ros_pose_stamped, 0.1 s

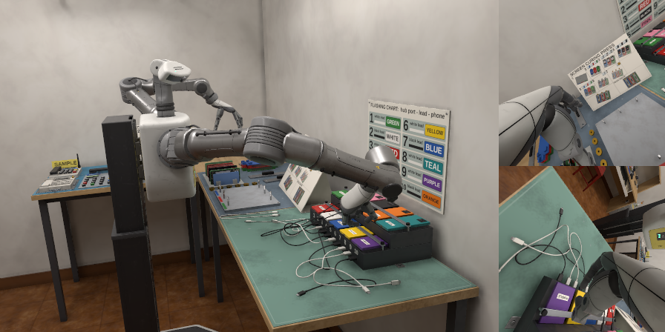R 582 -449 148, 48 35 -81, -86 39 -34, 7, tips 17 34 123, 18 67 124, 7 47 80, -11 44 71. L 356 448 333, 0 0 -100, -100 0 0, 104, tips 9 10 133, 25 -112 135, 6 -113 135, -11 -113 131. Base. Camera -4 -1508 633, 22 95 -24, 97 -24 -5
right_pose: {position: {x: 0.5822, y: -0.4494, z: 0.1476}, orientation: {x: -0.553, y: 0.773, z: 0.005, w: 0.312}}
right_gripper: {position: 0.0066}
right_thumb: {thumb_x: 0.0169, thumb_y: 0.0340, thumb_z: 0.1228}
right_index: {index_x: 0.0182, index_y: 0.0668, index_z: 0.1240}
right_middle: {middle_x: 0.0070, middle_y: 0.0466, middle_z: 0.0801}
right_ring: {ring_x: -0.0108, ring_y: 0.0439, ring_z: 0.0713}
left_pose: {position: {x: 0.3556, y: 0.4476, z: 0.3332}, orientation: {x: -0.707, y: 0.707, z: 0.001, w: 0.000}}
left_gripper: {position: 0.1037}
left_thumb: {thumb_x: 0.0088, thumb_y: 0.0099, thumb_z: 0.1331}
left_index: {index_x: 0.0249, index_y: -0.1124, index_z: 0.1348}
left_middle: {middle_x: 0.0065, middle_y: -0.1126, middle_z: 0.1353}
left_ring: {ring_x: -0.0114, ring_y: -0.1132, ring_z: 0.1313}
base: {forward: 0.0000, left: 0.0000, turn_left: 0.000}

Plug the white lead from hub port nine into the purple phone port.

right_pose: {position: {x: 0.5549, y: -0.4860, z: 0.1352}, orientation: {x: -0.650, y: 0.736, z: -0.013, w: 0.187}}
right_gripper: {position: 0.0069}
right_thumb: {thumb_x: 0.0166, thumb_y: 0.0339, thumb_z: 0.1222}
right_index: {index_x: 0.0179, index_y: 0.0668, index_z: 0.1239}
right_middle: {middle_x: 0.0070, middle_y: 0.0465, middle_z: 0.0795}
right_ring: {ring_x: -0.0108, ring_y: 0.0439, ring_z: 0.0709}
left_pose: {position: {x: 0.3557, y: 0.4478, z: 0.3331}, orientation: {x: -0.707, y: 0.707, z: 0.001, w: 0.000}}
base: {forward: 0.0001, left: 0.0000, turn_left: 0.000}
